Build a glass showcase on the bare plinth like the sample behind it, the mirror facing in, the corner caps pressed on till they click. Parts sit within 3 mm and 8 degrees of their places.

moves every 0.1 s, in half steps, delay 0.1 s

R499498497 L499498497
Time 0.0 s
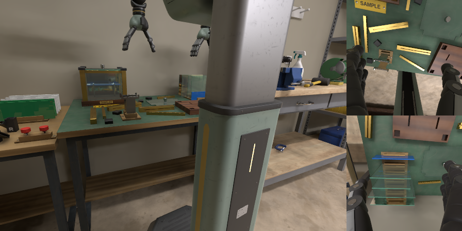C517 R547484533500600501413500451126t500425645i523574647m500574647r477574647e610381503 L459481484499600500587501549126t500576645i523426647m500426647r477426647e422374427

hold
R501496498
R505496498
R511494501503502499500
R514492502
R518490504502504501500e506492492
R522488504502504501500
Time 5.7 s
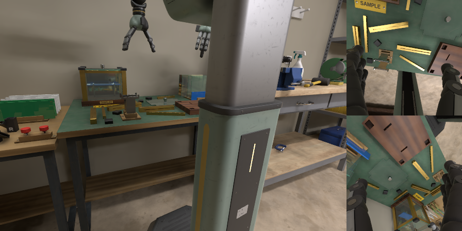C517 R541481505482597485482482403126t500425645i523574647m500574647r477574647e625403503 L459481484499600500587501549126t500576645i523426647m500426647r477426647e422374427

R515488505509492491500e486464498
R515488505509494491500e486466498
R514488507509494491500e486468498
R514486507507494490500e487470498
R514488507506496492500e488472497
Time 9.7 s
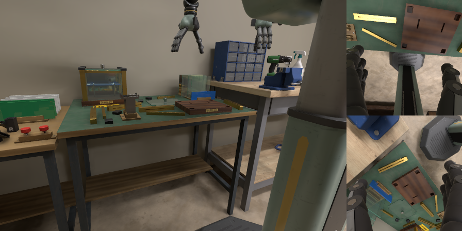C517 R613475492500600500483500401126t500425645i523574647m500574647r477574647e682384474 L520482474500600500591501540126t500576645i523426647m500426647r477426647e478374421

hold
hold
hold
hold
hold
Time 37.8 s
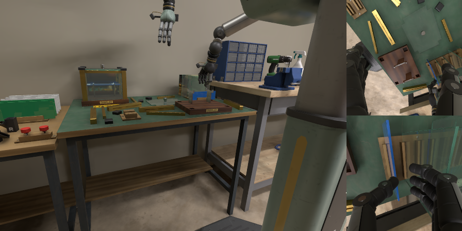C517 R556528545485593534463463585018t500481645i523517646m500517646r477517646e627423499 L493470500496600500515501599126t500576645i523425647m500426647r477426647e483378427

R502554492
R500544496
R500538496e485524495
R500534496e485520495
R501518498
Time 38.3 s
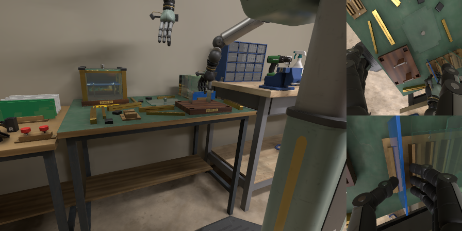C517 R556542544485593534463463585018t500481645i523517646m500517646r477517646e624431498 L493470500496600500515501599126t500576645i523425647m500426647r477426647e483378427

hold
hold
hold
R499498497t500503500i500497500m500497500r500497500
R499500497t500505500i500495500m500495500r500495500
hold
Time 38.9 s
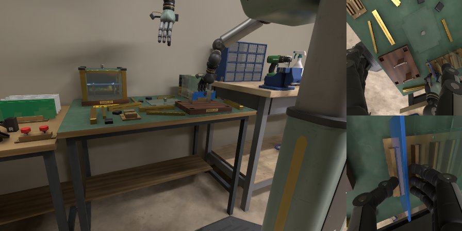C517 R556545544485593534463463585016t500482645i523516647m500516647r477516647e623433497 L493470500496600500515501599126t500576645i523425647m500426647r477426647e483378427

Rt500505500i500495500m500495500r500495500
Rt500505500i500495500m500495500r500495500
Rt500505500i500495500m500495500r500495500
Rt500505500i500495500m500495500r500495500
Rt500499500i500495500m500495500r500495500
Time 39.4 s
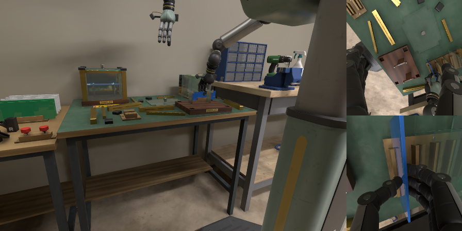C517 R556545544485593534463463585003t500488645i523509647m500509647r477509647e623433497 L493470500496600500515501599126t500576645i523425647m500426647r477426647e483378427

Rt500504498i500498499m500498499r500498499
Rt500510496i500496498m500496498r500496498
R501496498t500516493i500495497m500495497r500495497
R501472498t500516493i500494497m500494497r500494497
R501442498i500492497m500492497r500492497
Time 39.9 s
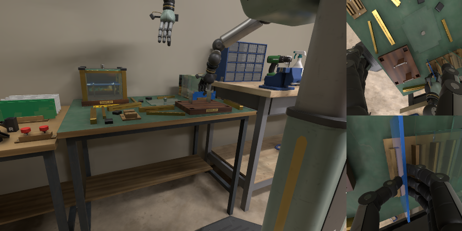C517 R556544544486593534463463585001t500490645i523508647m500508647r477508647e623433497 L493470500496600500515501599126t500576645i523425647m500426647r477426647e483378427

R503420499e513450506
R501404498
R500394496504496497500
R498392490504488495500
R495410478510468489500e505440498
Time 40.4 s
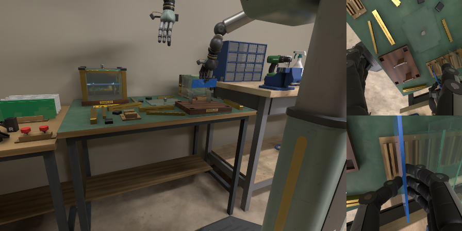C517 R556520544485592535461462584000t500490645i523508647m500508647r477508647e629420499 L493470500496600500515501599126t500576645i523425647m500426647r477426647e483378427

R494434466516448481500e498440495
R492456461520440476500
R490470460520440476500
R490480460518440475500
R492486461519442474500e478474494
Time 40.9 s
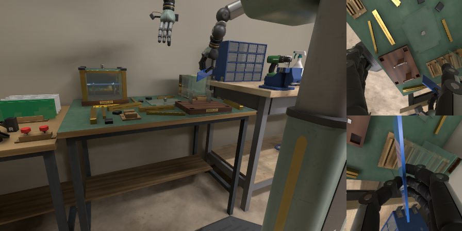C517 R554506535483589542420462547000t500490645i523508647m500508647r477508647e630405498 L493470500496600500515501599126t500576645i523425647m500426647r477426647e483378427

R490488460522442473500e475470492
R488490459522440473500e478488496
R491492458521442470500e485502499
R492494461521444470500e479494497
R492496461522444468500
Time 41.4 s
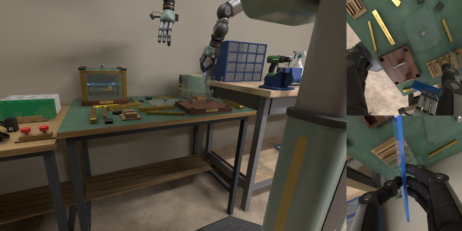C517 R551504524481585550402484490000t500490645i523508647m500508647r477508647e626400496 L493470500496600500515501599126t500576645i523425647m500426647r477426647e483378427

R490496460524444469500e470502497
R488498459524444467500e472506498
R491500458523446466500e460496492
R492500461523448465500e454490489
R492500461524446463500e461510495
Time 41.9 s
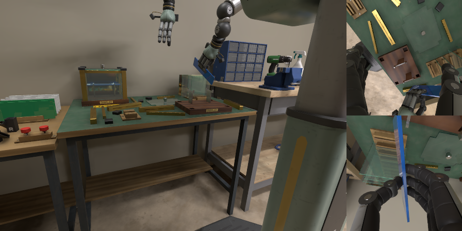C517 R548504514478579557421520442000t500490645i523507647m500508647r477508647e617398495 L493470500496600500515501599126t500576645i523426647m500426647r477426647e483378427

R490500460523450465500
R491504458524450463500
R490504460525450461500
R490504460525452461500
R492508461525452461500
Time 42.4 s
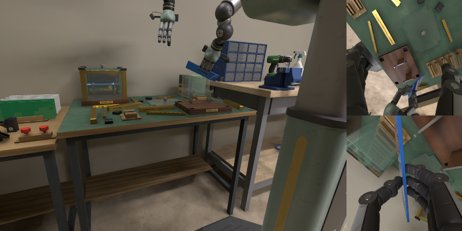C517 R545505504476573564470557423000t500490645i523507647m500508647r477508647e603398490 L493470500496600500515501599126t500576645i523426647m500426647r477426647e483378427

R492514461526454459500
R493532463525458461500e422522463
R493546468521462466500e429538464
R496556480512478479500e451550477
R500560491e486564502
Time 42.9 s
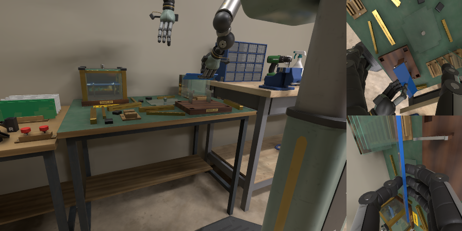C517 R543514494474567569523574437000t500490645i523507647m500508647r477508647e583403481 L493470500496600500515501599126t500576645i523426647m500426647r477426647e483378427

R504540497e508552515
R504516500e516532517
R504502497
hold
hold
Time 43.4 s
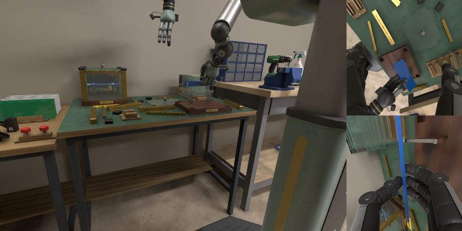C517 R543522494474567569524574437000t500490645i523507647m500507647r477508647e582414482 L493470500496600500515501599126t500576645i523426647m500426647r477426647e483378427

hold
R505504498502500501500
R510510498503500504500
R509510495503500504500
R506504496
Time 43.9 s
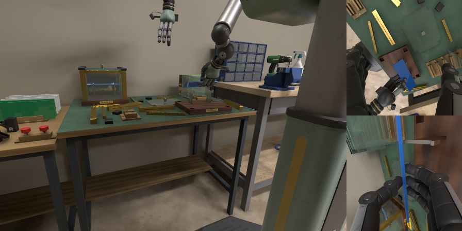C517 R544523494473566570523575438000t500490645i523507647m500507647r477508647e582415482 L493470500496600500515501599126t500576645i523425647m500426647r477426647e483378427

R504506497502500501500
R502512496
R502514496
R501512498
R503506499
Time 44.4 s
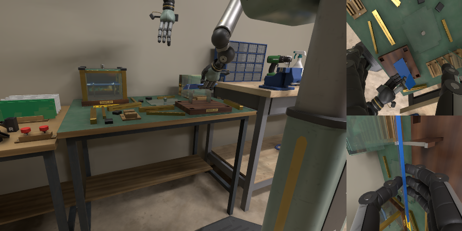C517 R544527494473565571522576439000t500490645i523507647m500507647r477508647e581419481 L493470500496600500515501599126t500576645i523426647m500426647r477426647e483378427

hold
R504498497
hold
hold
hold
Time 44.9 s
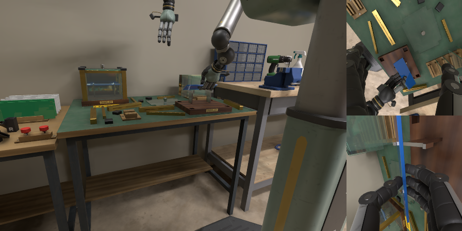C517 R544527494473565571522576439000t500490645i523507647m500507647r477507647e581420481 L493470500496600500515501599126t500576645i523426647m500426647r477426647e483378427

R503506495t500513494i500494497m500494497r500494497
R504514491t500512495i500495498
R505520489t500511495m500495498r500495498
R504520491e510530502
R503520495t500510496e515530510
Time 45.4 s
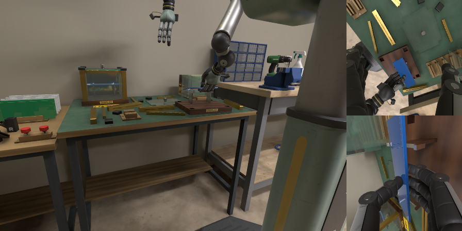C517 R544531493473565571522576439001t500490645i523509647m500509647r477509647e580423481 L493470500496600500515500599126t500576645i523426647m500426647r477426647e483378427

R502520496t500509496r500493497e515526510
R502512496t500508497
Rt500508497
R504506497
hold
R504506497t500506498i500495498m500495498r500495498
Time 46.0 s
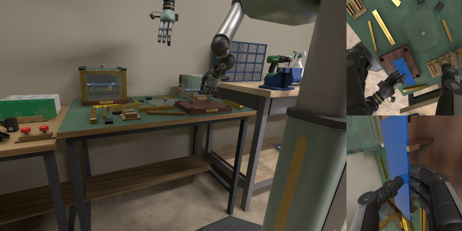C517 R544533493472564571522577440002t500490644i523509648m500509648r477509648e582428482 L493470499496600500515500599126t500576645i523426647m500426647r477426647e483378427

Rt500502499i500498499m500498499r500498499
R504504495t500500501i500501500m500501500r500501500
Rt500499500
Ri500502500m500502500r500501500
Rr500502500
R501502498t500499500i500504500m500504500r500504500
Rt500494500i500507500m500507500r500508500
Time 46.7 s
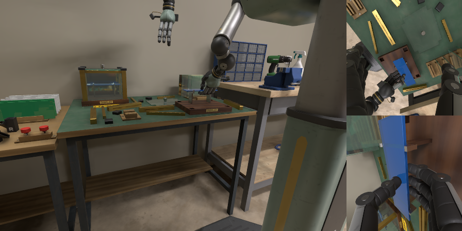C517 R545534492473565571522576439008t500486645i523511648m500511648r477511648e582428482 L493470500496600500515501599126t500576645i523426647m500426647r477426647e483378427

R503500495t500489500i500509499m500509499r500509499
R509494482498500499500t500486500i500509499m500509499r500509499
R512486470496500498500t500490500i500506499m500506499r500505499
R511474472487500494500t500497500m500503500
R508464484477500492500t500502500i500501500
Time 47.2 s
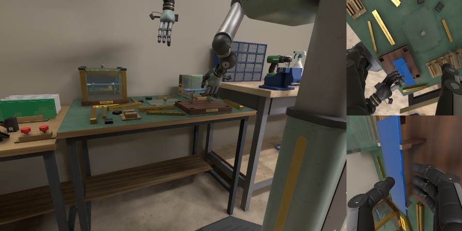C517 R546532488474567569523574437031t500473645i523522647m500522647r477521647e581428481 L493470500496600500515501599126t500576645i523426647m500426647r477426647e483378427

R506456492470500488500
R504454495468500489500
R503460495471500491500
R502468496479500492500
R500480496488500497500
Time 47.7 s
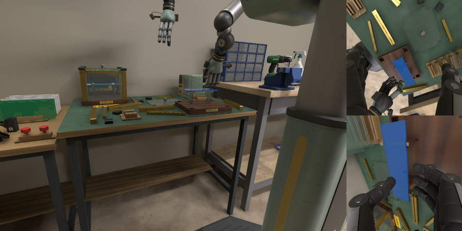C517 R547522486481585550529553421029t500476645i523522647m500522647r477522646e596412490 L493470500496600500515501599126t500576645i523426647m500426647r477426647e483378427

hold
R501498498498500499500
hold
hold
hold
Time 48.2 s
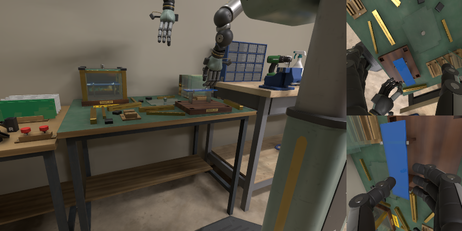C517 R547520486482587546530549419028t500476645i523522647m500522647r477522646e599410491 L493470500496600500515501599126t500576645i523426647m500426647r477426647e483378427

hold
Rt500498501i500504501m500502500r500504501
Rt500485505i500517503m500515504r500519503
Rt500470505i500545501m500533504r500546502
Rt500457501i500568487m500544500r500568488
Rt500461497i500561480m500538496r500560480
Rt500473495
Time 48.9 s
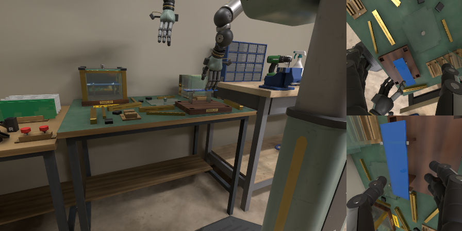C517 R547520486482587546530550419081t500452650i523563649m500551651r477564650e599410491 L493470500496600500515501599126t500576645i523426647m500426647r477426647e483378427

Rt500485496i500516489r500516488
Rt500493497i500506495r500507494
Ri500504497r500504497
R510498507496508503500t500501499m500497500
R523498522489522508500t500505500i500501499m500493500
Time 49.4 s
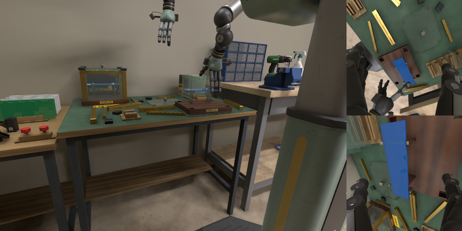C517 R547520486482587546530550419126t500426646i523602630m500574647r477602629e599410491 L493470500496600500515501599126t500576645i523426647m500426647r477426647e483378427

R536498535483534512500t500509500m500490500e573496524
R547498546480542515500t500511499m500490499e588498524
R550498553477548516500t500510499m500490499e596502521
R550498553477552516500t500508499m500490499
R551498551478552514500t500506500m500489500
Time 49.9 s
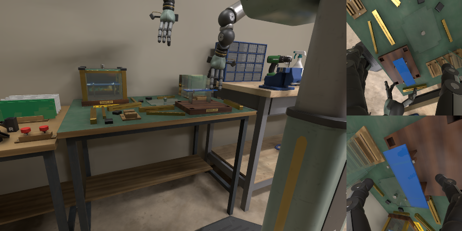C517 R557520496486592537496537407105t500437645i523602629m500560647r477603629e618410497 L493470500496600500515501599126t500576645i523425647m500426647r477426647e483378427

R549498550477552511500t500506500m500489500
R548498552478552509500t500506500m500489500
R550498553480552508500t500508500m500488500
R548500552481552507500t500508500m500488500e541508497
R550500553480554504500t500509500m500488500e535506497
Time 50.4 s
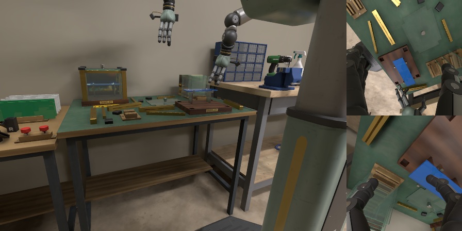C517 R569520510490597524452517414083t500445645i523603629m500546646r477603629e640412498 L493470500496600500515501599126t500576645i523426647m500426647r477426647e483378427

R548502552481554502500t500509500m500488500e523510498
R550506553482556500500t500509500m500495500
R547512551485554499500t500509500m500495500
R547518551485552499500t500509500m500497500
R541534544486546498500t500510500
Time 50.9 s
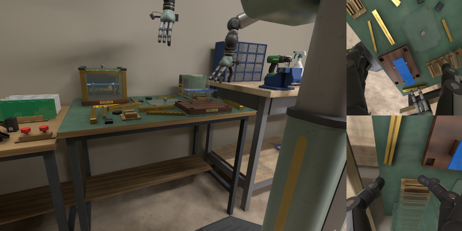C517 R584522526497600508412501452056t500457645i523603629m500531646r477603629e647415498 L493470500496600500515501599126t500576645i523426647m500426647r477426647e483378427

R534552536488540497500t500511500
R523564522493526497500t500503499i500499501m500494499r500499501
R507562508499510497500t500501499i500500501m500499500r500499500
R500546500t500502499
R500518496502500501500t500503500m500499500
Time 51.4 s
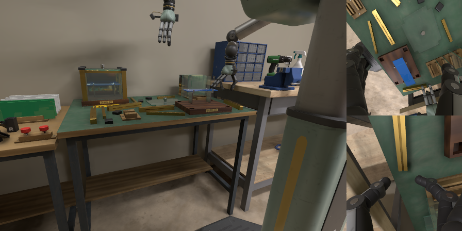C517 R592537535500600499402500480041t500467645i523602629m500526646r477602630e643426498 L493470500496600500515501599126t500576645i523426647m500426647r477426647e483378427

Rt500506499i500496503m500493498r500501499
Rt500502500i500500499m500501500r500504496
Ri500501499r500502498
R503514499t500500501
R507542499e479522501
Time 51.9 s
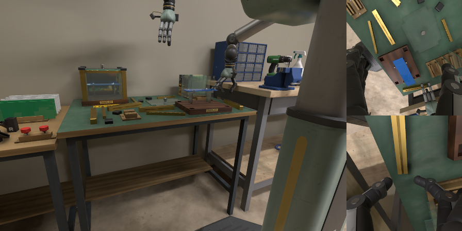C517 R592540534500600500402500480037t500470644i523601630m500525646r477598633e643427498 L493470500496600500515501599126t500576645i523426647m500426647r477426647e483378427

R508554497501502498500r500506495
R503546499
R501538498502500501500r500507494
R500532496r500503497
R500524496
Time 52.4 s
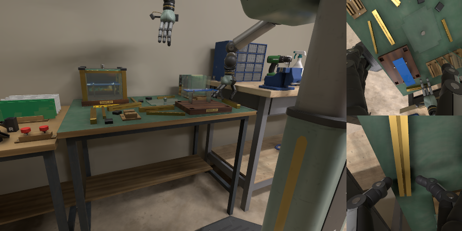C517 R593552535500600500402500481039t500470645i523603629m500527646r477602630e640434498 L493470500496600500515501599126t500576645i523426647m500426647r477426647e483378427

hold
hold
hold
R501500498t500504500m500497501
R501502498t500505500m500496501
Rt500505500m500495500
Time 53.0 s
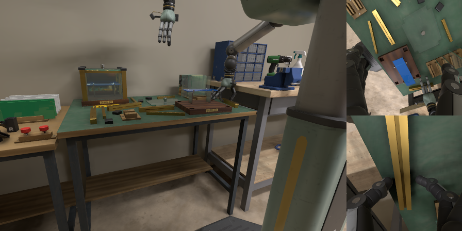C517 R593555535500600500402500481038t500471645i523604628m500527646r477603629e639436497 L493470500496600500515501599126t500576645i523426647m500426647r477426647e483378427

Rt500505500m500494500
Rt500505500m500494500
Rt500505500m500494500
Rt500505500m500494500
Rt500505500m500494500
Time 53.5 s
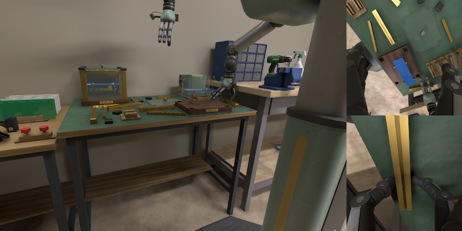C517 R593555535499600500402499481023t500478645i523604628m500519647r477603629e639436497 L493470500496600500515501599126t500576645i523426647m500426647r477426647e483378427

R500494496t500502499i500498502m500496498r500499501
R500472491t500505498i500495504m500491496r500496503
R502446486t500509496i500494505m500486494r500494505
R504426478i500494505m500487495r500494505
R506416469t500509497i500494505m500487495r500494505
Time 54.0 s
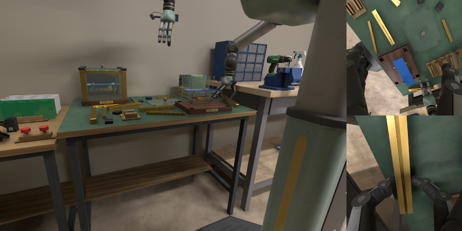C517 R593550533500600500402500481019t500480645i523600631m500517647r477600631e642433498 L493470500496600500515501599126t500576645i523426647m500426647r477426647e483378427

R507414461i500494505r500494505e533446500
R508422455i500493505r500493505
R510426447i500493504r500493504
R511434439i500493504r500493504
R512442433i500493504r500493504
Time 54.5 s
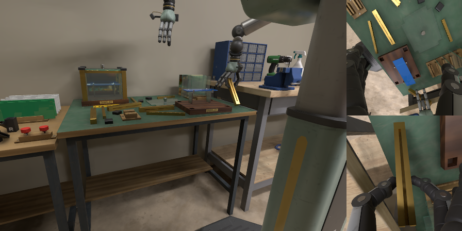C517 R595528523500600501402500481019t500480645i523590638m500517646r477590639e654419496 L493470500496600500515501599126t500576645i523426647m500426647r477426647e483378427

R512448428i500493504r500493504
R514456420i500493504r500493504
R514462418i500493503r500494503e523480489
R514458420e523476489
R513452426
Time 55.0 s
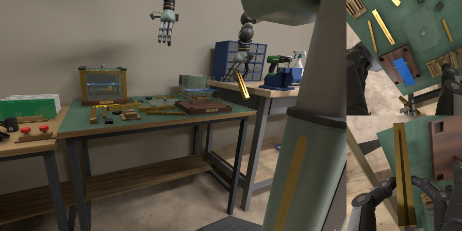C517 R599516503500600501402500481019t500480645i523580644m500517646r477580644e665413492 L493470500496600500515501599126t500576645i523426647m500426647r477426647e483378427

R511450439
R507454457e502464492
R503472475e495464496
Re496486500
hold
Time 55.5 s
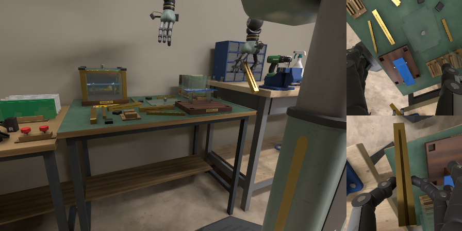C517 R602505489499600501402500481019t500480645i523577645m500517646r477579645e670406489 L493470500496600500515501599126t500576645i523426647m500426647r477426647e483378427

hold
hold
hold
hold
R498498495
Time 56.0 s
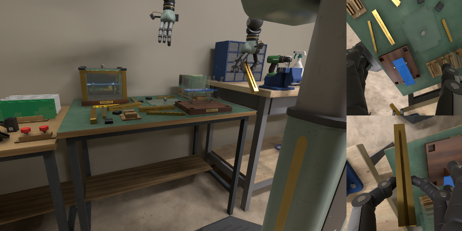C517 R602505489500600500402500481019t500480645i523577645m500517646r477579645e670406490 L493470500496600500515501599126t500576645i523426647m500426647r477426647e483378427

hold
hold
hold
R495488496496488498500t500514495i500503499m500479491r500501499
R491482496495472497500t500520492m500470485
R486484496490456498500t500520491i500501500m500469484
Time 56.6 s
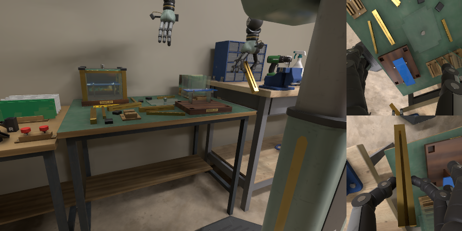C517 R602504489500600499403500477018t500481645i523578645m500517646r477578645e669405490 L493470500496600500515501599126t500576645i523426647m500426647r477426647e483378427

R483492494484444497500t500520491r500499500
R480494495480438500500i500498501r500499501
R480496495481440502500e464490511
R483496494481440502500
R483496494482440505500
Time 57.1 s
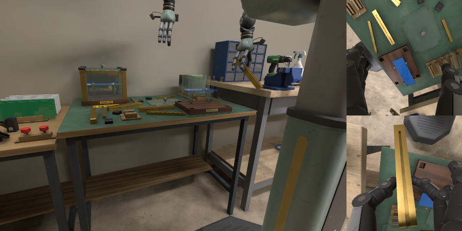C517 R597502488505599486426494433017t500481644i523579645m500516646r477579645e661403492 L493470500496600500515501599126t500576645i523426647m500426647r477426647e483378427

R481496493480440508500
R483498494479440508500
R483498494478440509500e451494510
R483498494477442511500e452490508
R483498494478442514500
